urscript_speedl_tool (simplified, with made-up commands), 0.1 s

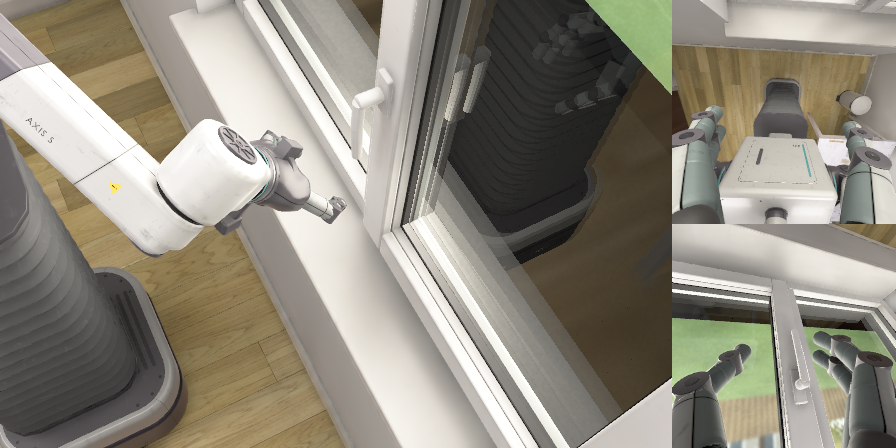R -19 768 491, 37 80 47, -70 -9 71, 68, tips 0 -46 146, 12 40 147, -12 40 147. L -366 589 807, 0 100 0, 45 0 -89, 126, tips 0 75 145, 12 -74 147, -12 -74 147. Camera 2173, 1 87 49, 100 -2 0

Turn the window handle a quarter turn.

right: speedl(in_tool([-0.015, 0.016, 0.153, -0.18, -0.63, -0.26]), a=5)
right: rq_move(128)
right: set_thumb([0.000, -0.063, -0.010])
right: set_index([0.000, -0.022, 0.000])
right: set_middle([0.000, -0.022, 0.000])
left: speedl(in_tool([0.004, -0.001, 0.001, 0.00, 0.00, 0.00]), a=5)
left: rq_move(0)
left: set_thumb([0.000, 0.000, 0.000])
left: set_index([0.000, 0.000, 0.000])
left: set_middle([0.000, 0.000, 0.000])
